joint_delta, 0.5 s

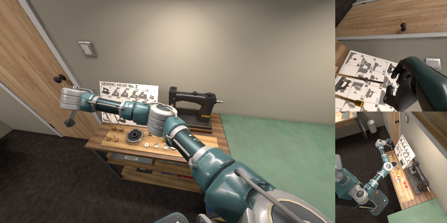R joints 76 -7 -71 62 16 -75 10, 713 150 265, 49 -50 -71, 75 66 5, 8, tips 17 30 106, 18 64 107, 7 44 74, -10 41 66, -21 39 59. Torso joints 728. Base. Head -21 44. Camera 132 -29 654, 67 -26 -69, -35 -94 0

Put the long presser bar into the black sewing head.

R506497485487511514500500t501500500i500500500m500500500r500500500l500500500 B500500500
